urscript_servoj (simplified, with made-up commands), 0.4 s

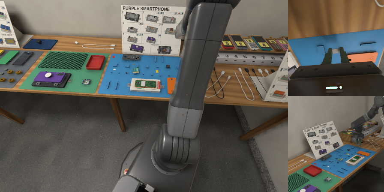R joints -21 37 87 0 56 87, 539 117 54, 0 0 -100, -91 -41 0, 24. Torso joints 368. Base. Camera -105 37 598, 51 29 -81, 50 -87 0
servoj([-0.3724, 0.6394, 1.5267, 0.0008, 0.9700, 1.5213])
rq_move(200)
set_torso([0.368])
set_base([0.000, 0.000, 0.0000])

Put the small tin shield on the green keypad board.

servoj([-0.5396, 0.4979, 1.6532, 0.0001, 0.9865, 1.6802])
rq_move(202)
